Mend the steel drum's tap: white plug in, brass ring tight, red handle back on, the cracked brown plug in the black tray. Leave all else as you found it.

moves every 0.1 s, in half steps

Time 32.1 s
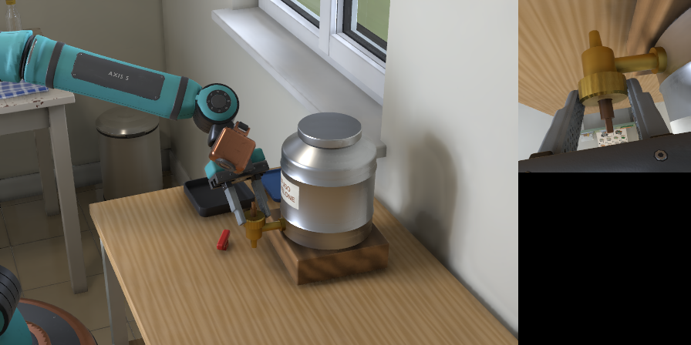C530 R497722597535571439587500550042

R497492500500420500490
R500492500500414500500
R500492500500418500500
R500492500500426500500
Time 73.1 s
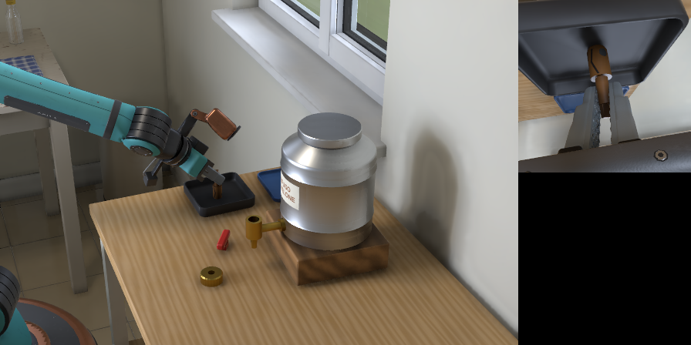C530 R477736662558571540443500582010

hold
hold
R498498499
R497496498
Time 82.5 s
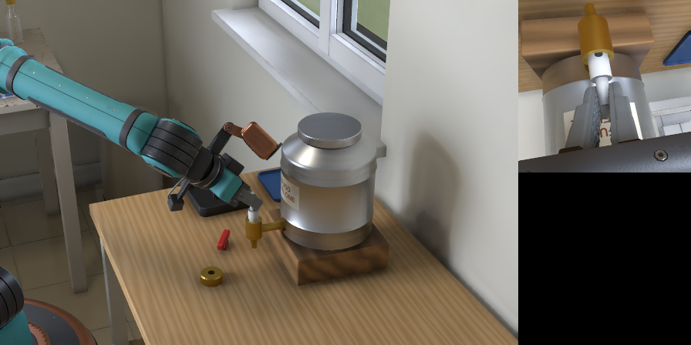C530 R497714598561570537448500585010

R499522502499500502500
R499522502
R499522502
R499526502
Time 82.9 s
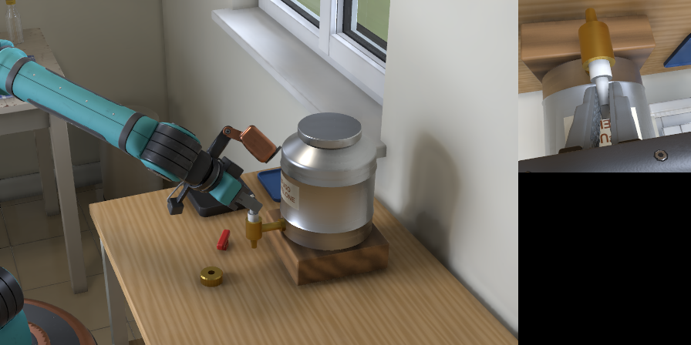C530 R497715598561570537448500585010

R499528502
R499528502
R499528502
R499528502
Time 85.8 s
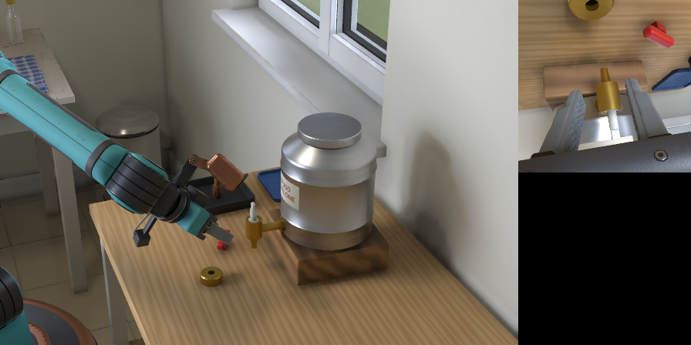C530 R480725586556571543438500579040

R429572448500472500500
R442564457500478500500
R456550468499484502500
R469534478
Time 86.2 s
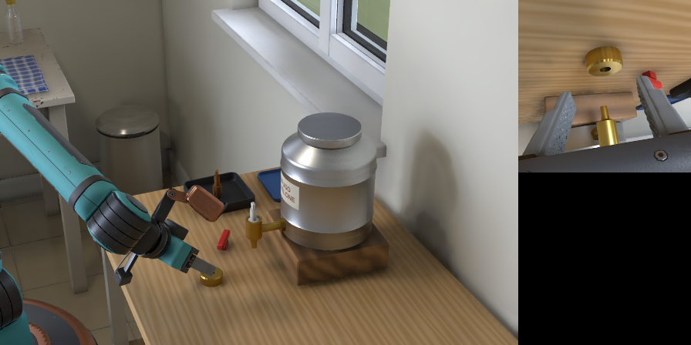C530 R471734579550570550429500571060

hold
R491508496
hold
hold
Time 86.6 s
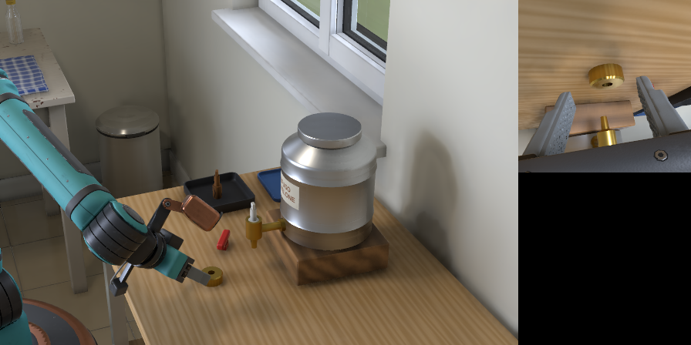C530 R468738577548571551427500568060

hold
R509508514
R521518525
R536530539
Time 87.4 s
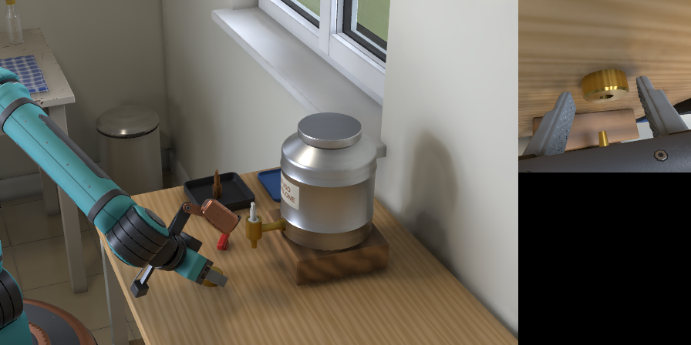C530 R476745585548571551427500568060

R508506513
hold
hold
hold
R499498502500500500460
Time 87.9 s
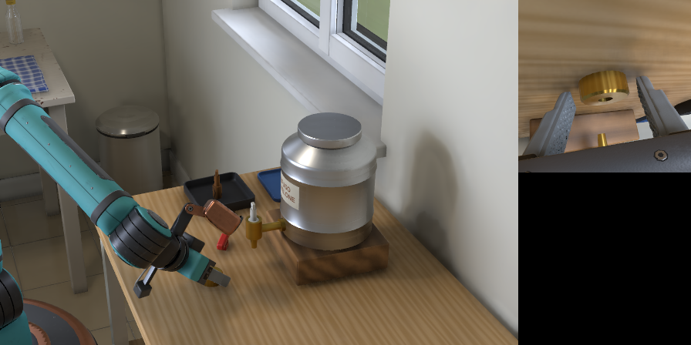C530 R477746586548571552427500568060

R499498502500500500460
R499498502500500500460
R499498502500500500490
R499494502500500500490
R499480502500498500490
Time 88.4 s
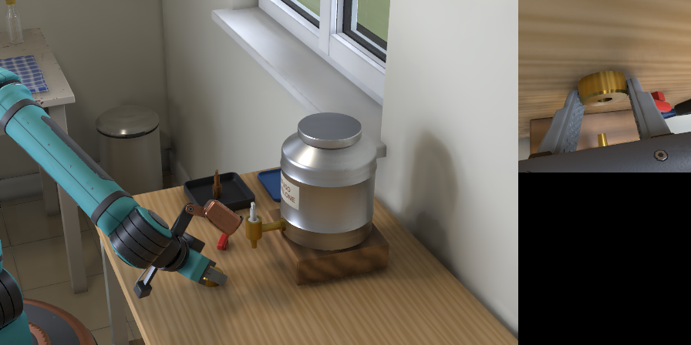C530 R477746586548571552427500568043

R499458502
R499424504498494499500
R504396508498488499500
R511376513500482500500
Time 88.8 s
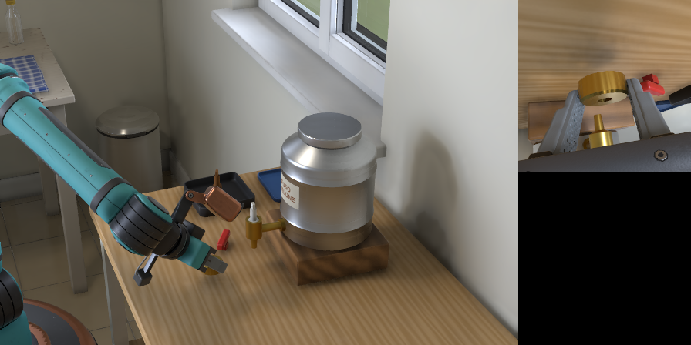C530 R477737586547571553425500566043

R520370517500478500500
R531370525500476500500
R545376533500474500500
R561392542500476500500
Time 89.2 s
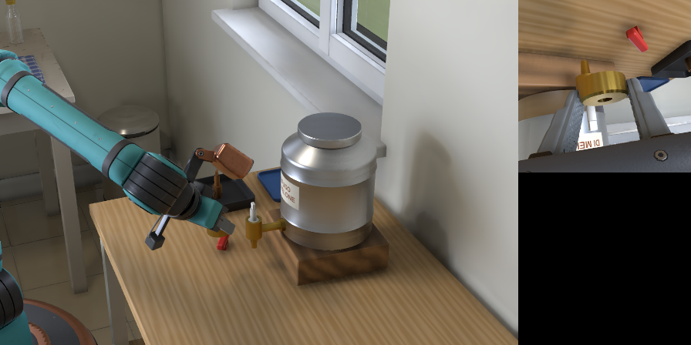C530 R481717589540571558418500557043

R573412549501478498500
R576442548501482498500
R570470544501486498500
R548498533
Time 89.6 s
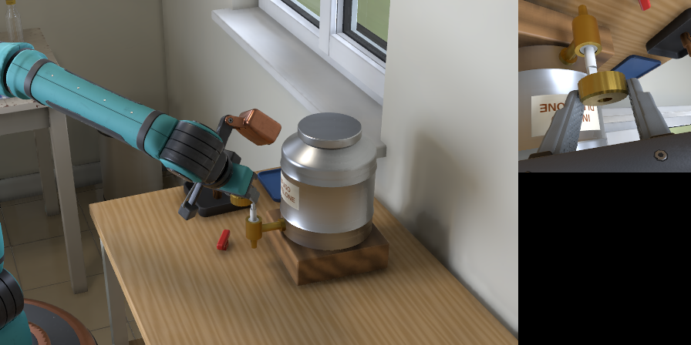C530 R493706597533571562412500547043

R527520520
R512530511501498498500
R504532505
R500522503
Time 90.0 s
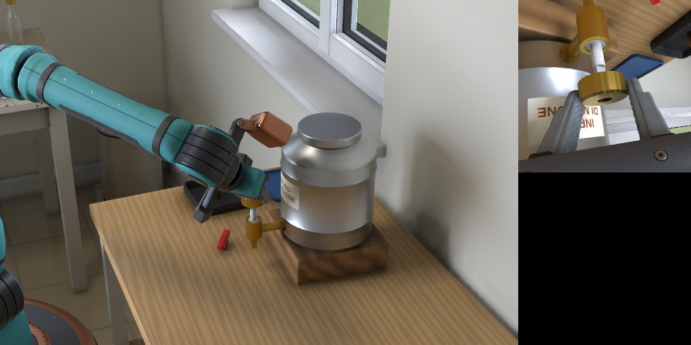C530 R497710599532571563411500545043

hold
hold
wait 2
R497498500
R497502500
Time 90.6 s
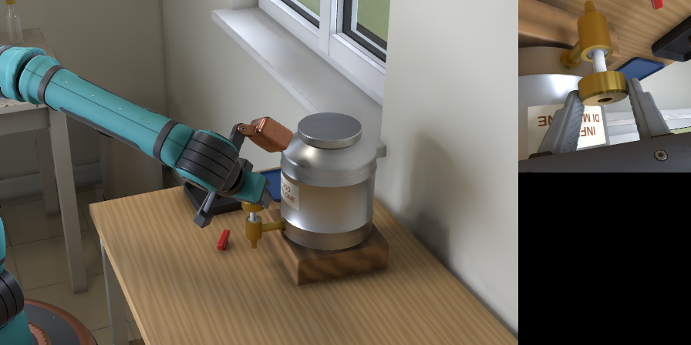C530 R497712599532571563411500545043

R497508500
R497512500
R499512502
R499512502
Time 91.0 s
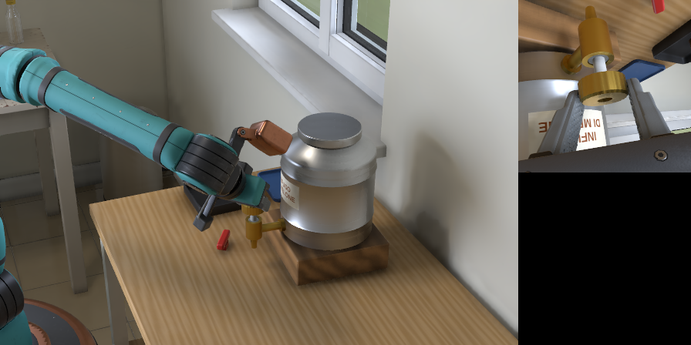C530 R497714599532571563411500545043

R498512503
R498510503
R496508505
R495506504
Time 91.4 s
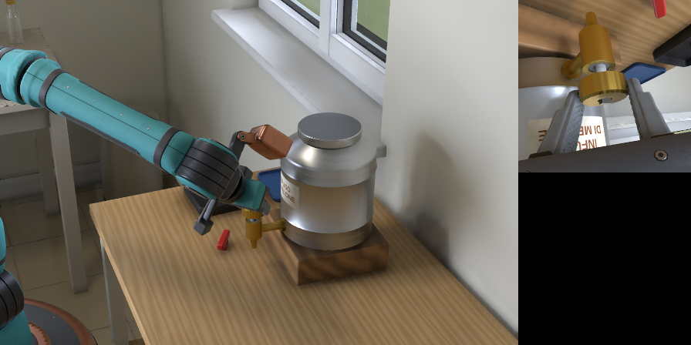C530 R496716599532571563411500545043

R494504501
R496502499
R497502498
R500502497
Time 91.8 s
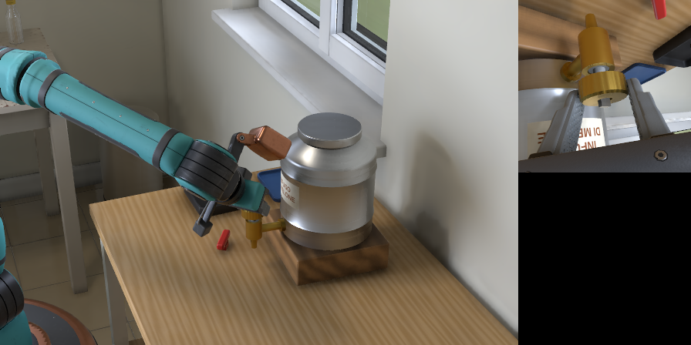C530 R496716599533570563411501545043

R502502497
R504502498499500502500
R503502502
R501500506
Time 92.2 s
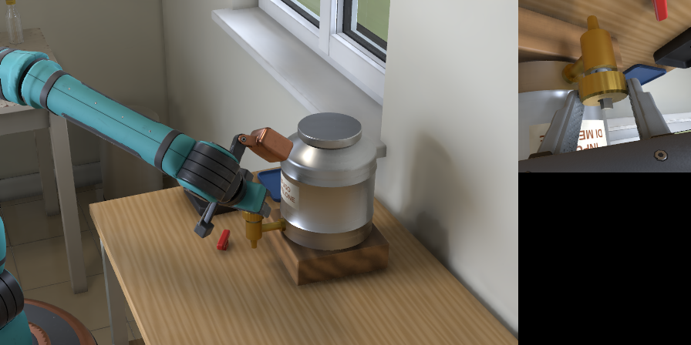C530 R497717599532571563411500545043

R498500506
R495498506
R492498504
R492498501
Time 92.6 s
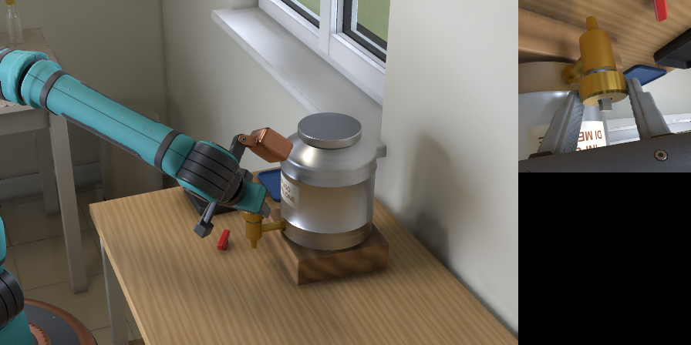C530 R497717599532571563411500545043

R494498498
R497500498
R500504497
R501508498
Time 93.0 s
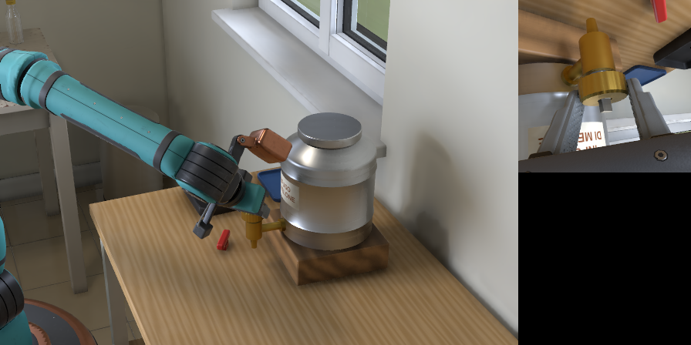C530 R496718599532571563411500545043

R502510501
R502510504
hold
R498502506
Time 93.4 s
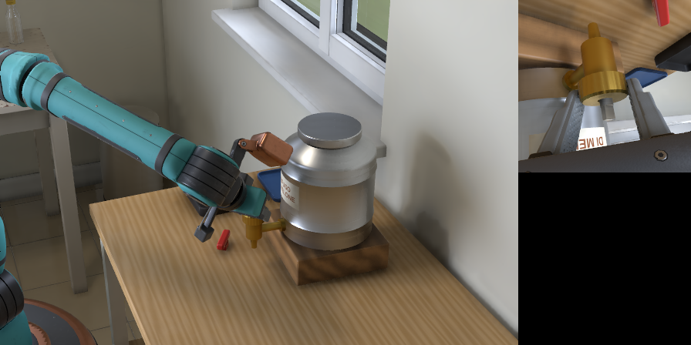C530 R497719599532571563411500545043

R496502505
R495502504
R494500501
R494498498
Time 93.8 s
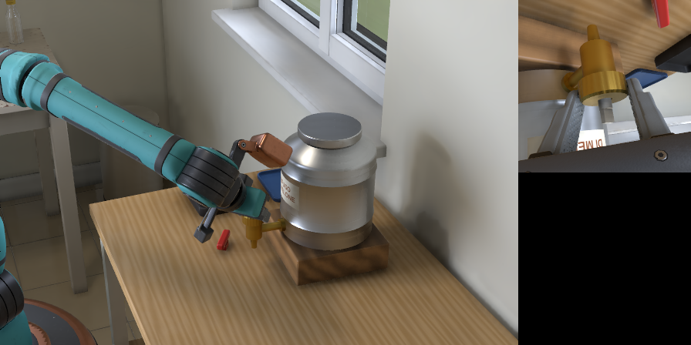C530 R496720599532571563411500545043

R497498498
R500500497
hold
R500500500
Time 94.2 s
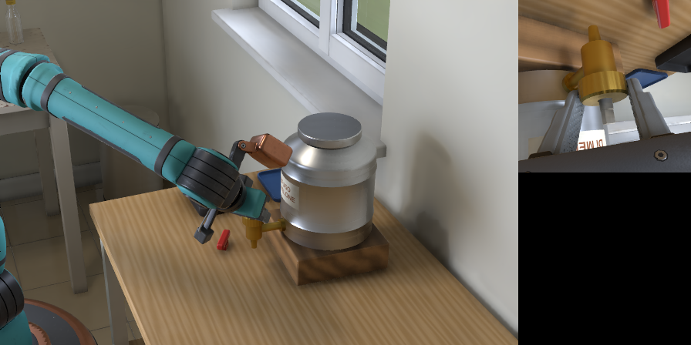C530 R497720599532571563411500545043

R499502502
R499504502
R498506503
R497504500
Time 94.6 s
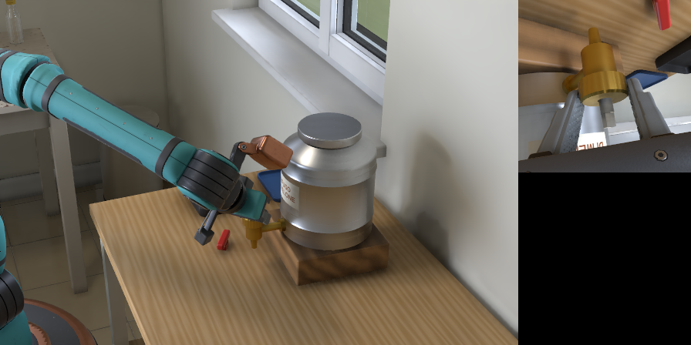C530 R497721599532571563411500545043

hold
hold
R496502502500518500500
R493500502500538500500
R494500501500568500500
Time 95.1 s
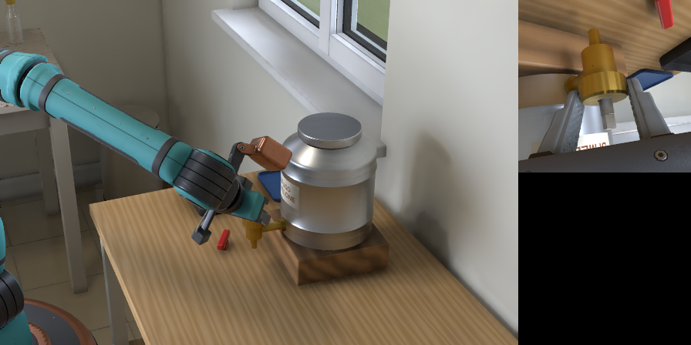C530 R497721599537570561414500552043

R494500501499590502500
R496498499499606502500
R497496498500612503500
R498496499500604503500
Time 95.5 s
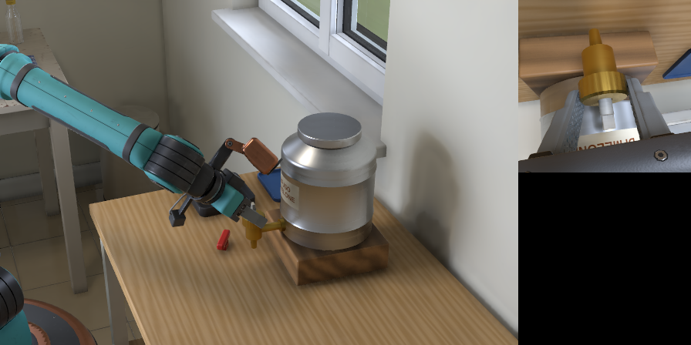C530 R497721598559571539445501583043

R498494499500594500500
R500494500501584498500
R500496500501574498500
R500496500501568498500
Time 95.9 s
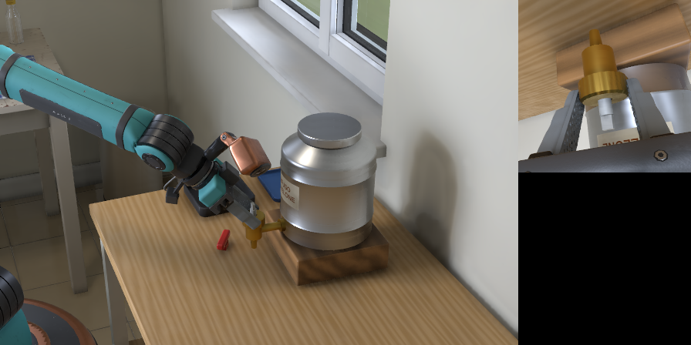C530 R497721598570572501498501600043

R500498500501562498500
R500498497500560497500
R500498497500560497500
R500496497500560497500
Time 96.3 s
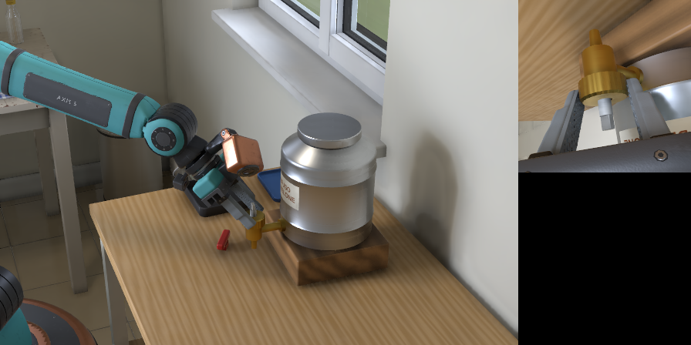C530 R497721597567571480528501596043

R500494497501564498500
R501494498501570498500
R500496497500582497500
R497500500500592497500
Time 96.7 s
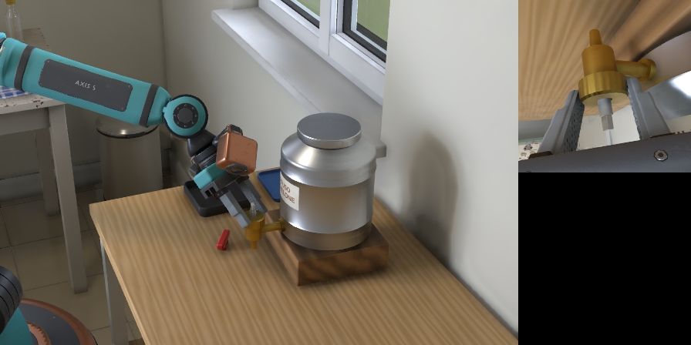C530 R497721596553572455564501577043

R496500499498588496500
R494500501498574496517
R497500500500550497500
R498498499
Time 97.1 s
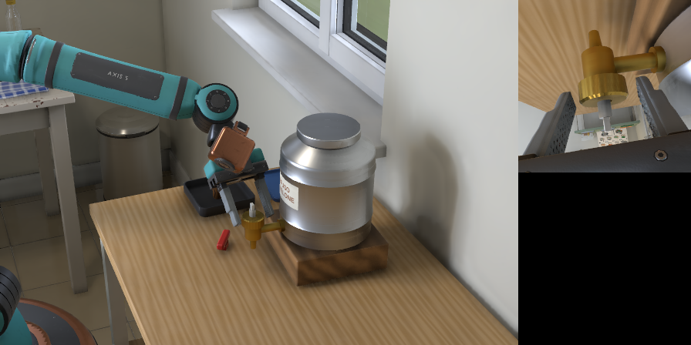C530 R496722596533571437588501547060

R501496498500494500500
R500496500500460500500
R502496501500432500500
R500496503501416498500
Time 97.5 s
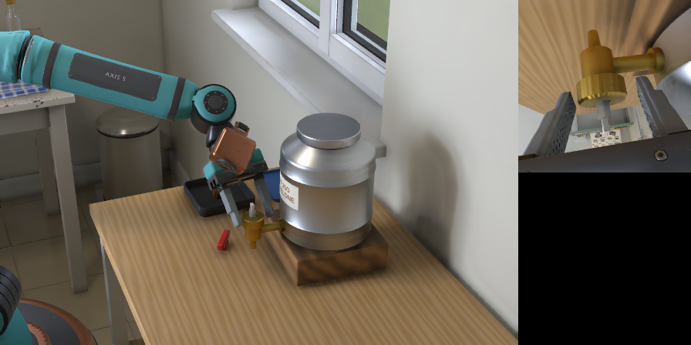C530 R497722596535571439586501550060

R502496504501412498500
R502496504501416498500
R502496504500424497500
R500494503500432497500
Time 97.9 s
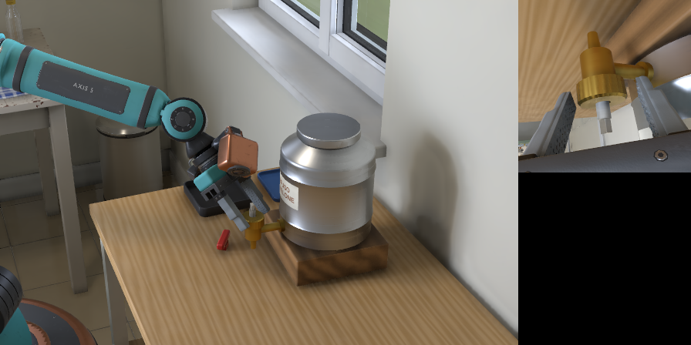C530 R497722597558572461556500583060

R500494503500438497500
R500494503500444497500
R500494503500444497500
R500496503500442497500
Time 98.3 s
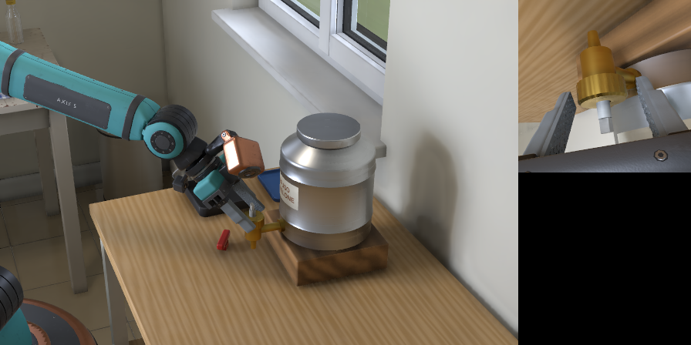C530 R498722597568572485522500598060

R500496503500438497500
R499496504501430498500
R500494507501422498500
R500494507501408498500
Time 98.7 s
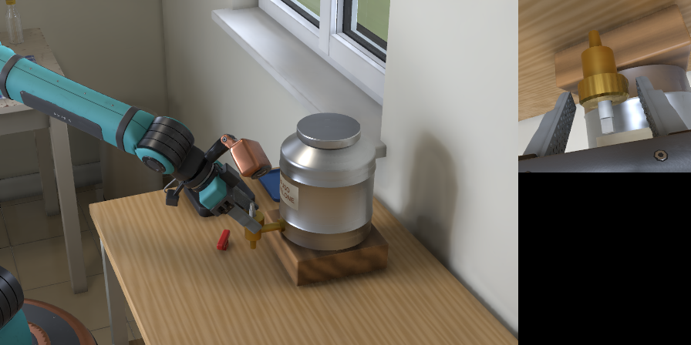C530 R497722597569572509486500599060

R498494509501396498500
R498494509502386497500
R497496508502384497500
R494496505504394498500
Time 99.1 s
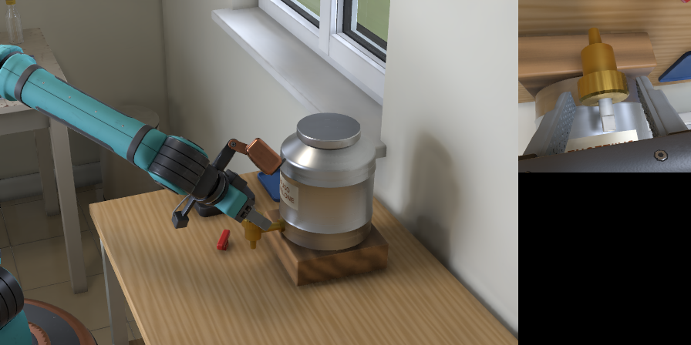C530 R498722598557572541441500581060

R492496504503414500500
R492496504502444501500
hold
hold
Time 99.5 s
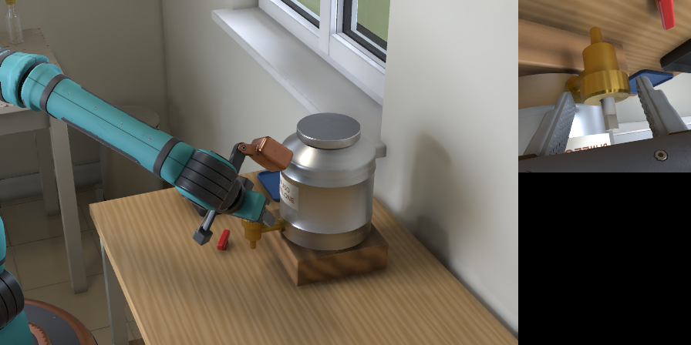C530 R497721599534571562412500547060

R496498502500494500500
R499500502
hold
hold
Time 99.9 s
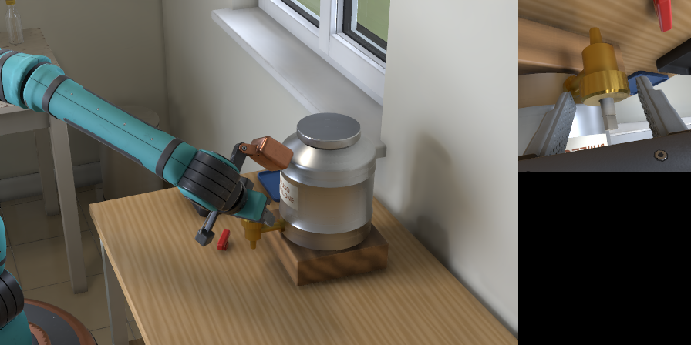C530 R497722599532571563411500545060

R499498502500502500460
R497498500500506500460
R496496502500520500460
R496496499500538500490
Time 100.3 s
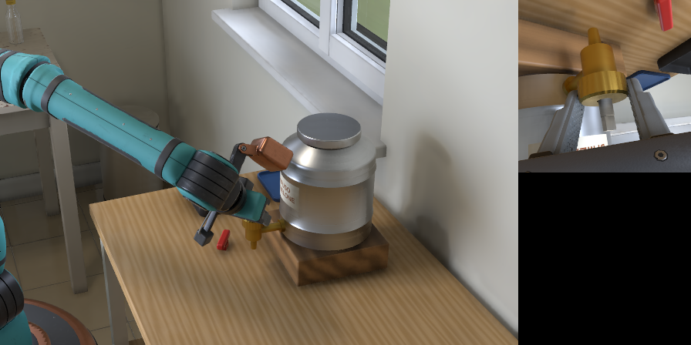C530 R497722599534571562412500548042

R496496499500564500490
R496496499500588500490
R497494498500606500500
R497492498499612502500
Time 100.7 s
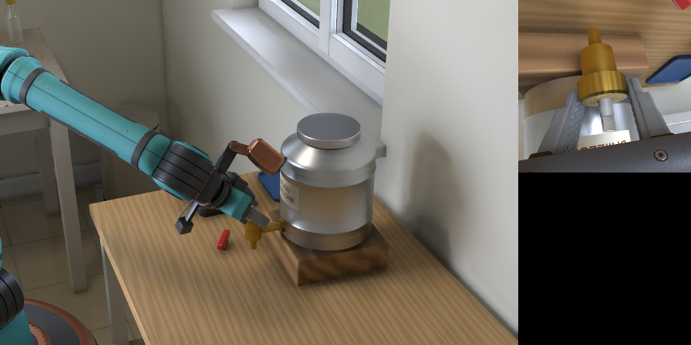C530 R498722598556571544438500579042

R497492498499604502500
R498492499500594500500
R498490499500584497500
R498492499500574497500
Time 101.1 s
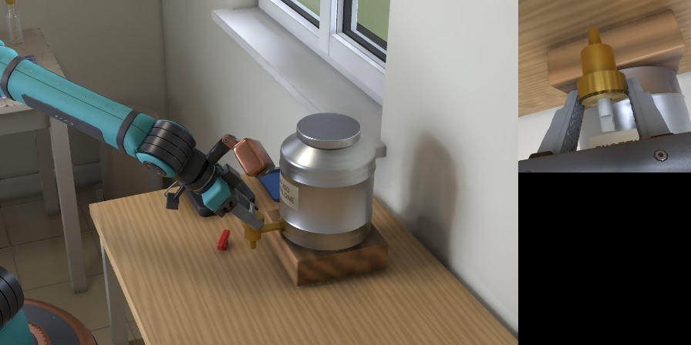C530 R498722598569572513482500598042

R498492499500568497500
R498494499500562497500
R498494499500560497500
R500494497500560497500
